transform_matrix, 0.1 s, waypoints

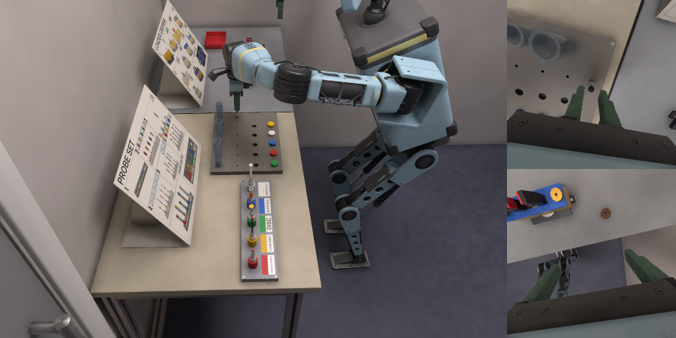R 380 -441 218, 0 0 -100, 0 -100 0, 110. L 558 19 62, 0 0 -100, 0 -100 0, 25. Base. Camera 516 1237 935, -1 -71 -70, -100 2 0
right matrix: 1.000 -0.001 0.002 0.380 -0.001 -1.000 0.000 -0.441 0.002 0.000 -1.000 0.218; gripper: 0.110
left matrix: 1.000 0.004 0.004 0.558 0.004 -1.000 0.000 0.019 0.004 0.000 -1.000 0.062; gripper: 0.025
base: 0.000 0.000 0.000

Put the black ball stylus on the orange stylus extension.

left matrix: 1.000 0.003 0.005 0.557 0.003 -1.000 -0.001 0.020 0.005 0.001 -1.000 0.021
